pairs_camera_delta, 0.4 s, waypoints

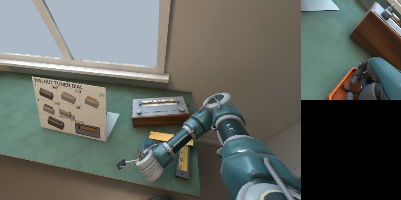R -25 275 605, 0 68 73, -8 -73 68, 6, tips 18 32 106, 19 61 108, 7 44 67, -10 41 59, -23 42 53. Base. Camera 1432, 0 -68 -73

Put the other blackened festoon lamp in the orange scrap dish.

position x=+4 y=-23 z=-14 rotation rx=-0.1 ry=-0.6 rz=-0.7 grip=+3 thumb thumb_x=+0 thumb_y=-2 thumb_z=+0 index index_x=+0 index_y=+2 index_z=+0 middle middle_x=+0 middle_y=-1 middle_z=+4 ring ring_x=+0 ring_y=+0 ring_z=+3 little little_x=+2 little_y=-2 little_z=+4 | base forward=+0 left=+0 turn_left=+0.0
